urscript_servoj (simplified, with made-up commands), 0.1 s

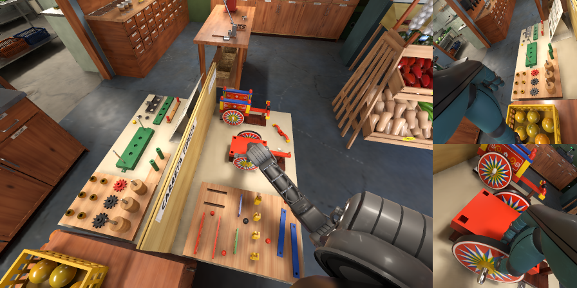R joints -18 13 19 119 -9 -79 48, 376 -483 988, 0 1 -100, 51 -86 -1, 18, tips 15 29 124, 21 62 126, 4 63 125, -13 64 122. L joints 39 77 5 113 97 -98 2, 420 401 1453, 0 0 -100, -88 47 0, 96, tips 15 12 123, 21 -106 124, 4 -106 125, -13 -107 122. Torso joints 639. Base. Head -48 55. Camera 209 -54 1714, 39 -43 -81, -74 -67 0
right: servoj([-0.3185, 0.2212, 0.3380, 2.0733, -0.1571, -1.3857, 0.8429])
right: rq_move(206)
right: set_thumb([0.015, 0.029, 0.124])
right: set_index([0.021, 0.062, 0.126])
right: set_middle([0.004, 0.063, 0.125])
right: set_ring([-0.013, 0.064, 0.122])
left: servoj([0.6829, 1.3383, 0.0842, 1.9731, 1.6980, -1.7094, 0.0347])
left: rq_move(0)
left: set_thumb([0.015, 0.012, 0.123])
left: set_index([0.021, -0.106, 0.124])
left: set_middle([0.004, -0.106, 0.125])
left: set_ring([-0.013, -0.107, 0.122])
set_torso([0.639])
set_base([0.000, 0.000, 0.0000])
set_head([-0.8303, 0.9524])

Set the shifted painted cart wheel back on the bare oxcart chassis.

right: servoj([-0.3199, 0.2192, 0.3369, 2.0666, -0.1590, -1.3759, 0.8454])
right: rq_move(229)
right: set_thumb([0.015, 0.033, 0.124])
right: set_index([0.021, 0.057, 0.126])
right: set_middle([0.004, 0.058, 0.125])
right: set_ring([-0.013, 0.059, 0.122])
set_base([0.000, 0.000, -0.0004])
